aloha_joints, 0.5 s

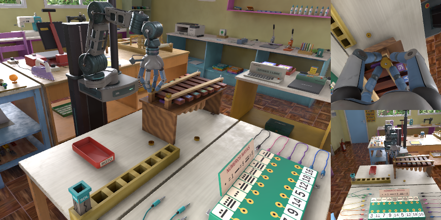R joints 60 -71 10 98 0 72 -100, 501 -71 257, 0 0 -100, -37 93 0, 35, tips 0 -27 158, 27 0 157, 0 27 158, -27 0 157. Torso joints 566. Base. Camera 1201 -846 642, -56 71 -44, 77 63 5
[1.043, -1.240, 0.170, 1.705, -0.004, 1.264, -1.746, 0.22, 0.000, -0.027, 0.158, 0.027, 0.000, 0.157, 0.000, 0.027, 0.158, -0.027, 0.000, 0.157, 0.566, 0.000, 0.000, 0.000]

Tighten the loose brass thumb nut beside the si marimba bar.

[1.124, -1.332, 0.223, 1.636, -0.007, 1.284, -2.833, 0.22, 0.000, -0.028, 0.157, 0.027, 0.000, 0.157, 0.000, 0.027, 0.158, -0.026, 0.000, 0.157, 0.567, 0.000, 0.000, 0.000]
